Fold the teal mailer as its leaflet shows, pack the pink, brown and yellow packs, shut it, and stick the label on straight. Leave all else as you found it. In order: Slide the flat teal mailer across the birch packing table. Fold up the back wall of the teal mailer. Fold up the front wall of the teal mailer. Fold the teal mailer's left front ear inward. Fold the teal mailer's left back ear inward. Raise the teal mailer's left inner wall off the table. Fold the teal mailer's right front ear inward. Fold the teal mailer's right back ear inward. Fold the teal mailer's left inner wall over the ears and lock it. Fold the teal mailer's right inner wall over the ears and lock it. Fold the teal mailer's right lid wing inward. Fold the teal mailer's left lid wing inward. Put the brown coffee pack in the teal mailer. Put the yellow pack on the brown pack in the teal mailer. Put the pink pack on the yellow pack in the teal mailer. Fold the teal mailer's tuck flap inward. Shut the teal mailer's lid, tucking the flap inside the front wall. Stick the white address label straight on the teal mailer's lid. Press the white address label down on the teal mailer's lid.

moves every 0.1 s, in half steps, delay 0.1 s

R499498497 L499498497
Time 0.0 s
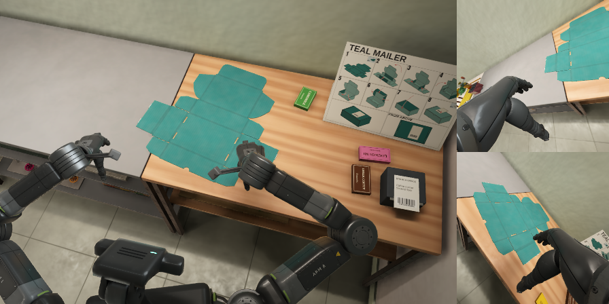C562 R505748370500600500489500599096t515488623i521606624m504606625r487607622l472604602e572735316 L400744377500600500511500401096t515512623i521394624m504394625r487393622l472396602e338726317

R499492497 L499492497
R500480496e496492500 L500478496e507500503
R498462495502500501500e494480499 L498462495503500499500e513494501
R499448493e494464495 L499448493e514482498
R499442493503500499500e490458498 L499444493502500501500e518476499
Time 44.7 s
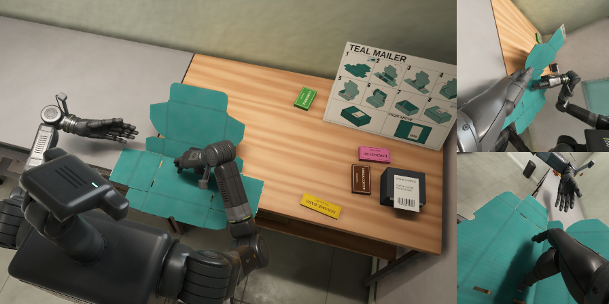C562 R461789386500600503406499534096t515492624i524600626m506605625r490540565l479539559e507772313 L396763400564495423429458444029t556396574i527357597m504347602r482355597l460377585e337762349

Rt500497499r500500501l500500501 L530530393527504499500
R501502498 L530530393526504501500
R503516499 L529530394526504501500
R503530497 L532530393526504501500
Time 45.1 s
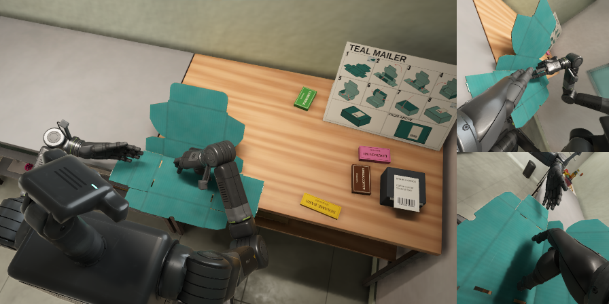C562 R461789385500600503406499534096t515490624i523602626m506604625r490540566l479539560e507772312 L401769379562508422428468439029t556396574i527357597m504347602r482355597l460377585e334768330

R503536497 L532530393527504499500
R503534497 L532530393526504501500
R501532498 L530530393526504501500
R503532499 L529530394526504501500
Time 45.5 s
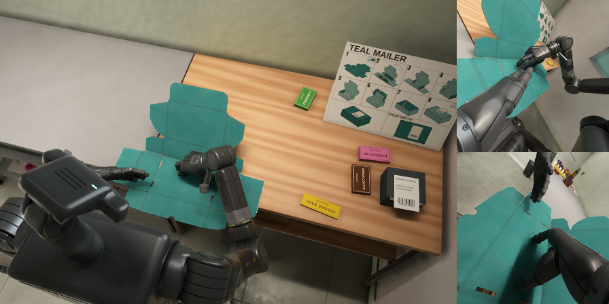C562 R461794385500600504406498534096t515490623i523602626m507603625r490540566l479539560e507773310 L407776359560523423426479436029t556396574i527357597m504347602r482355597l460377585e333769311

R503532499 L531530395526504501500e512488393
Rt500502501 L533532396526504501500e517482391
Ri501504499m500502501 L533536405524504500500
Rt500503501m500503502 L532542411522504501500
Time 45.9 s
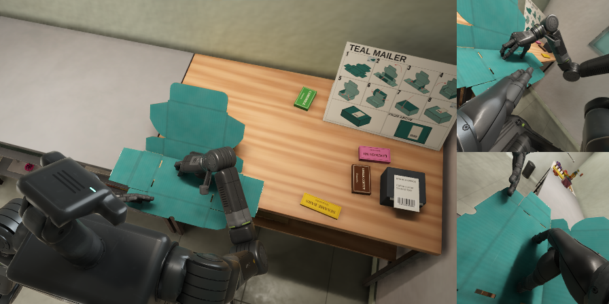C562 R461795385499600505406497534096t515488623i523601626m507602624r490540566l479539560e507773310 L412782338558536427425490435029t556396574i527357597m504347602r482355597l460377585e335767291

Rt500503501 L534554427517504501500
Rt500503501i500504499m499503502 L537568444513502500500
Rt500504501 L540584466
Ri500501500 L542592482e543516487
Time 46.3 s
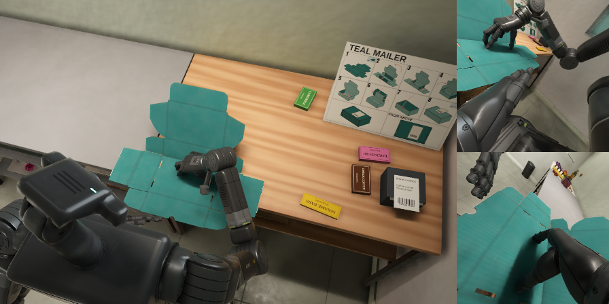C562 R461795385499600506406497534096t515489623i524605624m507602625r490540566l479539560e507773310 L419794325557544430423497436029t556396574i527357597m504347602r482355597l460377585e339763277

Ri500499500m499504502 L545588503e548530511
L551576524e543536531
Rt500505501 L557558548e525538560
R501500503500500500500t500507502i500498501m498502502 L494492499500500500500e495494491
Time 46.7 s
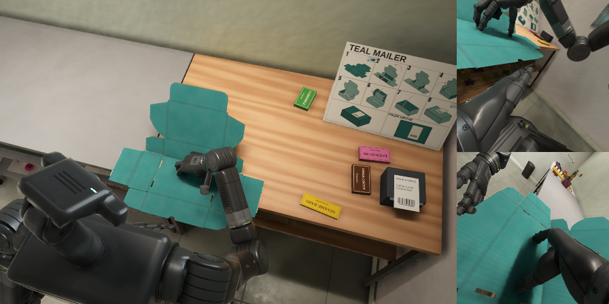C562 R461795385499600506406497534096t515489623i524604625m507603625r490540566l479539560e507773310 L428810325557544430423497436029t556396574i527357597m504347602r482355597l460377585e347768278

Rt500508502
R498502504t499508502m498501501
Rm500499500
Rt498508502i500499500m500498500
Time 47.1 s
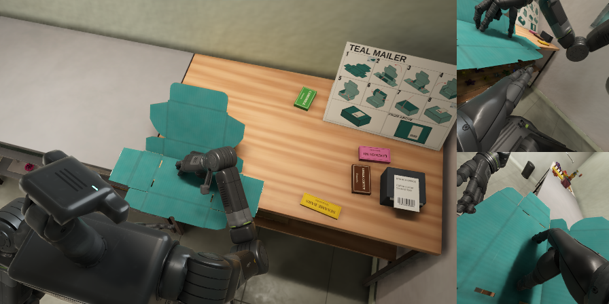C562 R461794386499600506406497534096t516491624i524602626m505605627r490540566l479539560e507773310 L426808324557544430423498436029t556396574i527357597m504347602r482355597l460377585e347768277

Rt499505501i500501499m501502499
Rt499506502i500499500m501499499r500500499l500500499
Rt499510503i500497501m501496500r500500497l501500497
Rm501495500
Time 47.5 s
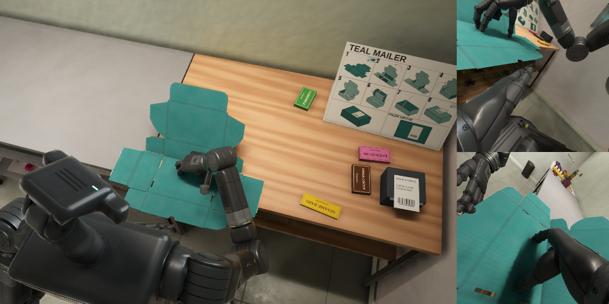C562 R461794386499600506406497534096t516490624i524601625m506605626r490540566l478539559e507773310 L426808324557544430423497436029t556396574i527357597m504347602r482355597l460377585e347768277

Rt499509502i500498501r500500497l501501497
Rr500500497l501500497
Rm500499500l500500498
Rr500500497l500500498
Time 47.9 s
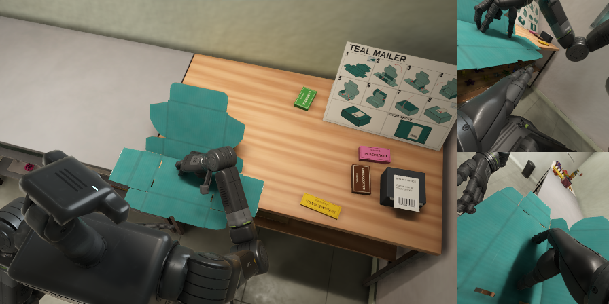C562 R461794386499600506406497534095t516491624i524600626m506601626r490540562l479539555e507773310 L426808324557544430423497436029t556396574i527357597m504347602r482355597l460377585e347768277

R499504502t499510502r500500497l500500498 L503500503
R499510502l500501498 L514514513
R499516502497500501500t499509502r499501498 L528532526e512520536
R500522500496498500500l500501499 L539536540e507528556
R502528501t500508502m500500501l500501499 L543530546501502503500e512528561
